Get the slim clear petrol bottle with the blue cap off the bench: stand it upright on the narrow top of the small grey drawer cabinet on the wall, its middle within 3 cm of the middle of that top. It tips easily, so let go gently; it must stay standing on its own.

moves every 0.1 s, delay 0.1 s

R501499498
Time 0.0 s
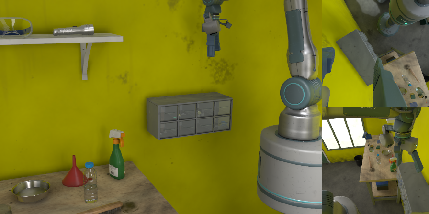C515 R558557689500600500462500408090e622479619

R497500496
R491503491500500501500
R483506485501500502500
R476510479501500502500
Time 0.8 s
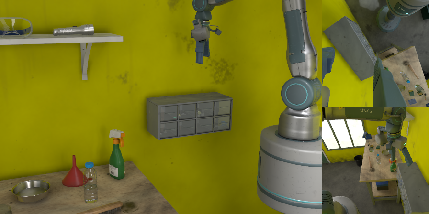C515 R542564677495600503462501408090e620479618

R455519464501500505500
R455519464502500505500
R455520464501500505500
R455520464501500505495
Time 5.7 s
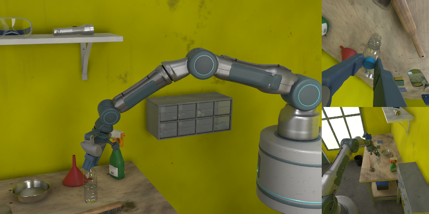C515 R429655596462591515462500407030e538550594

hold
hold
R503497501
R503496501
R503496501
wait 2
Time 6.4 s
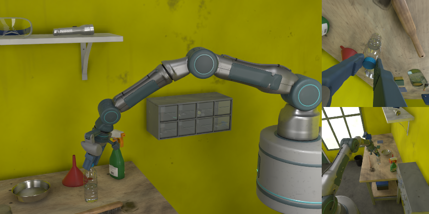C515 R430654596462591515462500407030e538550594

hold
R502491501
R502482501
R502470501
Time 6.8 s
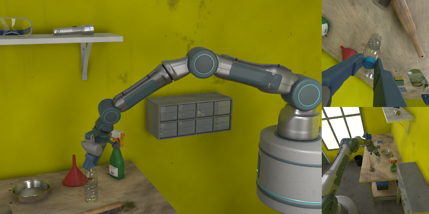C515 R430654596462591515462500407030e539549595

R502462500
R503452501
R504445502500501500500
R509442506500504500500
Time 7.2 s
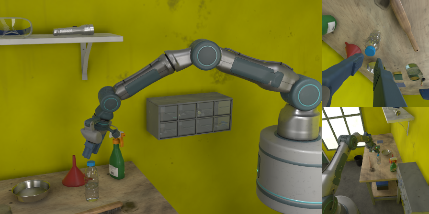C515 R430640596462591515462500407030e542541595

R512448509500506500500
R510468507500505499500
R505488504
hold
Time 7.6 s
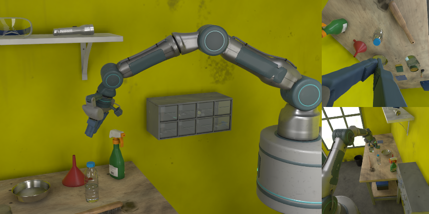C515 R433621598462591517457499410000e547529596

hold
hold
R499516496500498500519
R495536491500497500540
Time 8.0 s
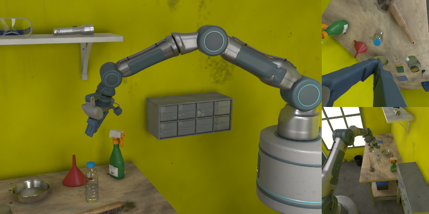C515 R433621599463591518456500410000e547530596

R493551490500496500540
R494547492500496501540
R499530497500497501540
R502513499500499501520
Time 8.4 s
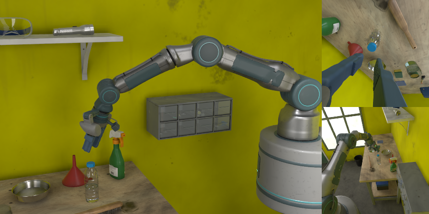C515 R430638595463591516461500408040e542541594

hold
hold
hold
hold
hold
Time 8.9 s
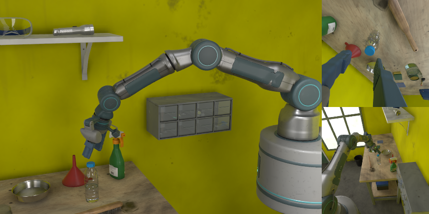C515 R430642595462591516462500408060e541542594

R501508502
R501518502500499500494
R502527503
R502526503499500500491
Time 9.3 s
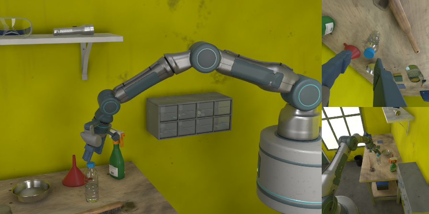C515 R430645595462591516462500408060e540545594

R503520503
R502513502500500500489
R503506503
R503502504
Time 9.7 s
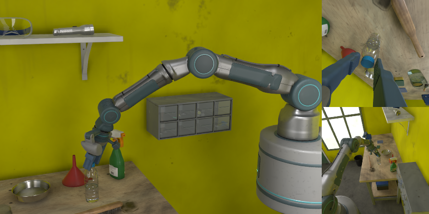C515 R430655596463591515462500407040e539550595

R503498504
hold
hold
R502499500500500500460
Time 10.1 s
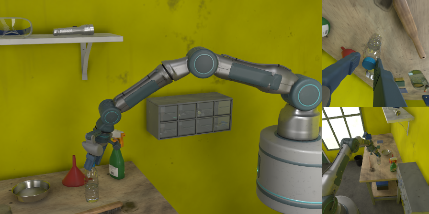C515 R430655597463591515462500407040e538550595

hold
hold
hold
hold
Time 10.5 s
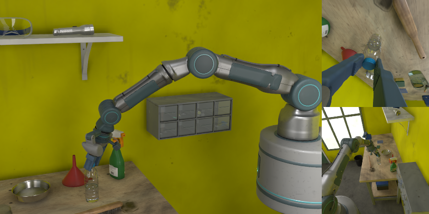C515 R430655597463591515462500407030e538550595

hold
hold
hold
R501490501
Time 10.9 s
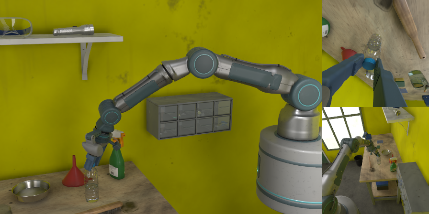C515 R430655597463591515462500407030e538550595

R501482501
R502470500
R503462500
R503451501
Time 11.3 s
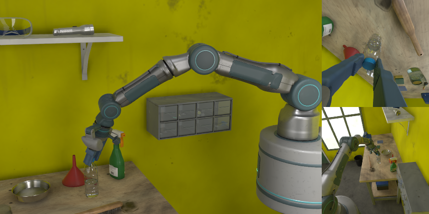C515 R430648597462591515462500407030e540546595

R504445503500502500500
R508442507500504500500
R514443511500507500500
R522447517500508500500
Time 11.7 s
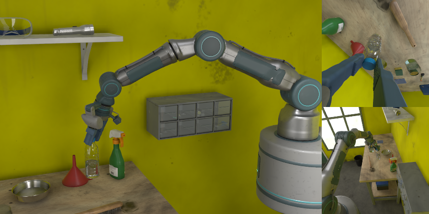C515 R432627598463591516459500409030e544534596

R528453523500509500500
R534460529500509500500
R538466532500509499500
R541470534500508499500
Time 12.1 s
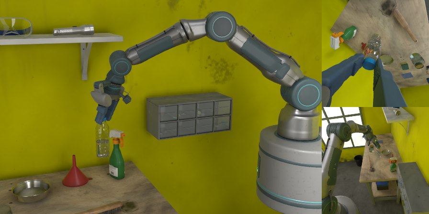C515 R441611606464591520450499414030e554518599

R542471534500508499500
R542472535500509500500
R541472534501509499500
R541473535501508499500
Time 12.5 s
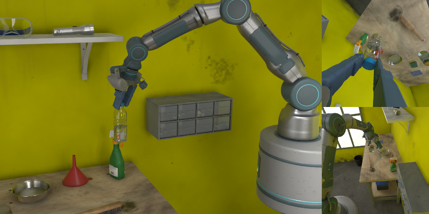C515 R459599621467591524439499421030e567503604

R541472534500508499500
R542472535500509500500
R541472535500509500500
R541473535501509499500
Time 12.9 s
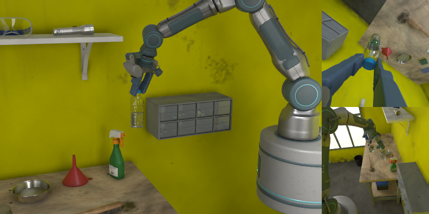C515 R475588634470591528430499428030e581493609

R540473536500509499500
R540474537500508499500
R540475537500508500500
R540476538501508500500
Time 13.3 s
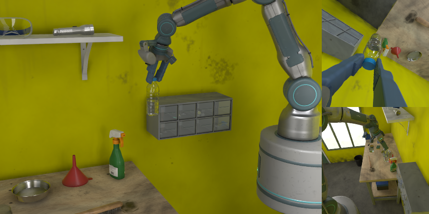C515 R491578648474592530423499436030e595486612

R539476539501509499500
R538477540500509499500
R537479541500509499500
R536481543501508500500
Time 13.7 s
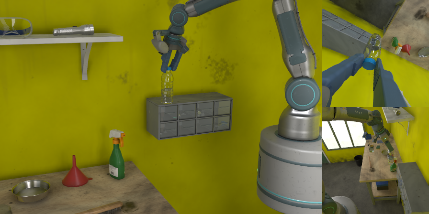C515 R506569664478592533416499446030e606482614

R534482545501508500500
R532485547501509500500
R529488549500509499500
R526494551501506499500
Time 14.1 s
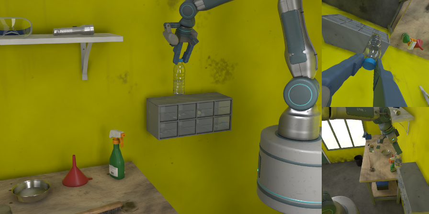C515 R520563682481591536410499456030e613480616

R522498553501504500500
R520500554501502500500
R520503552
R516511542
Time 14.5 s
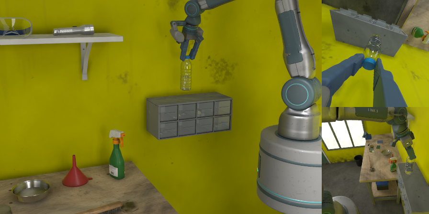C515 R528563704484592536408499461030e613481622

R512518530
R506520515
R503518505
R501510499
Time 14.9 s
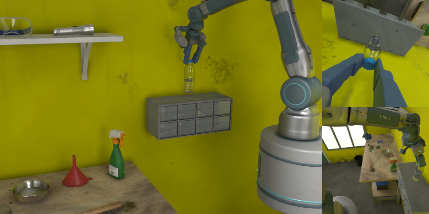C515 R532570715484592537408500461030e610483628

hold
R501498498
hold
hold
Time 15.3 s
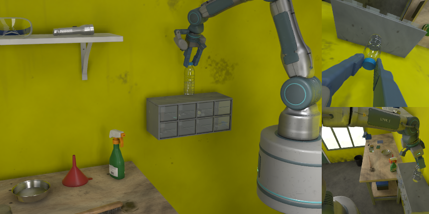C515 R533572715484591537408500461030e610483629

hold
hold
R500498497
R499498497
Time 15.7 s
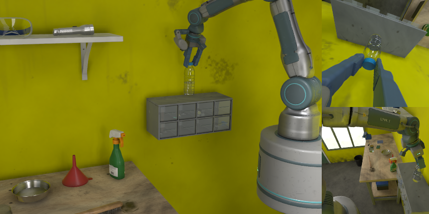C515 R533572715484591537408500461030e610483629

hold
hold
R501499498
hold
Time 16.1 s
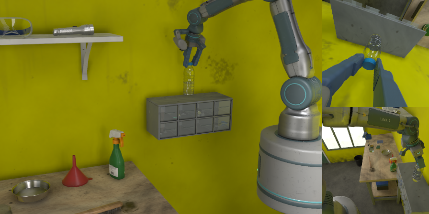C515 R532572715484591537408500461030e610484629

hold
R501501499
R501503499
R501505499
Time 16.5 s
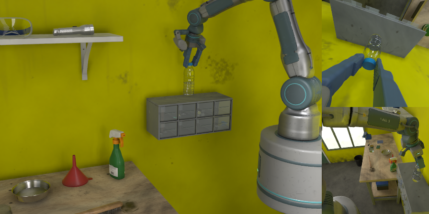C515 R532573715484591537408500461030e609484629

R501505498
R501505498
R501504498
R501503498
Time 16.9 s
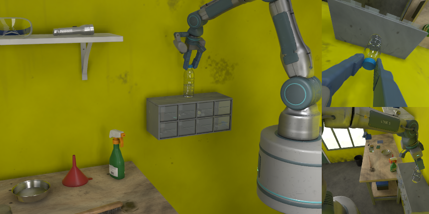C515 R532575715484591537408500461030e609484629

R501498498
hold
hold
R501499499
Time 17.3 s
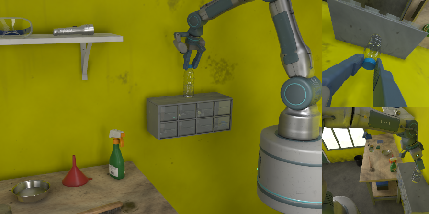C515 R532575714484591537408500461030e609484629

hold
hold
R501499499500500500514
hold
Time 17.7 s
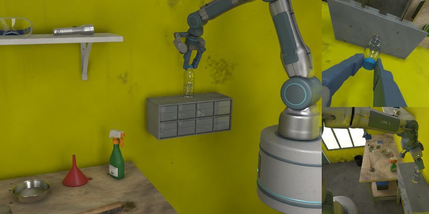C515 R532575715484591537408500461030e609484630

hold
hold
hold
hold
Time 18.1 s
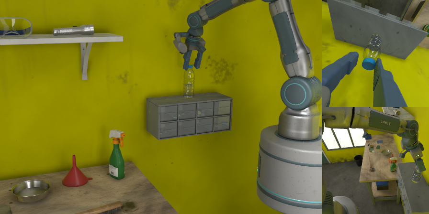C515 R532575715484592537408500461044e609484630

R501498498500500500510
R499497498
R497495497500500500504
R498491497
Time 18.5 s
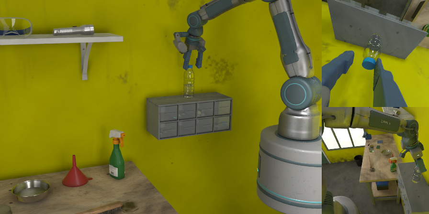C515 R532575715484592537408500461057e609484630

R500486497500500500507
R502477497
R503471495500500501511
R506466487
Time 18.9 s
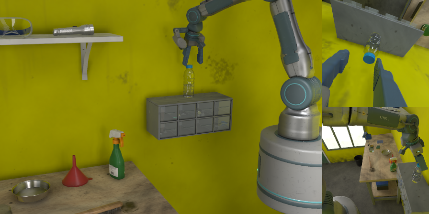C515 R531569714484592537408500461069e610483629

R511466477500500500512
R515472466
R518482460500500500503
R517491461
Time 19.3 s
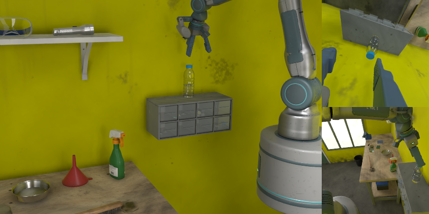C515 R536557704484591537408499461090e617480621

R514494468
R510496476
R508497483
R505498490
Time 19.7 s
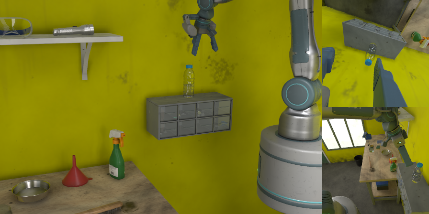C515 R540555693483591537408499461090e626478613

hold
hold
hold
hold
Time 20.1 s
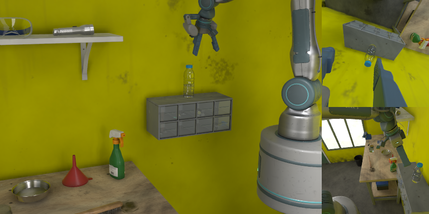C515 R541555691484592537408499461090e627478612

hold
R502498499
hold
hold
R501499500
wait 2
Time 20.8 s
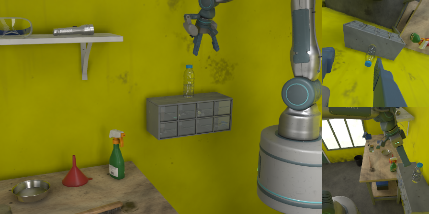C515 R541555691484592537408499461090e627478612

hold
hold
hold
hold
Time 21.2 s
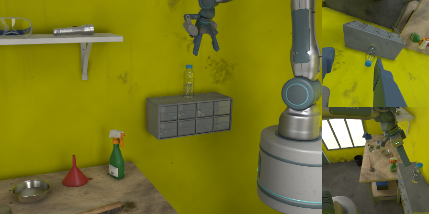C515 R541555691484592537408499461090e627478612

hold
hold
hold
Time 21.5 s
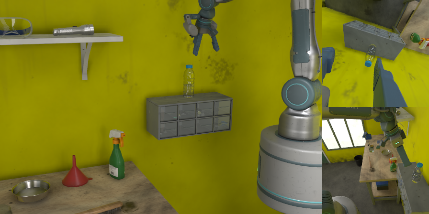C515 R541555691484592537408499461090e627478612

hold
hold
hold
hold
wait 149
done
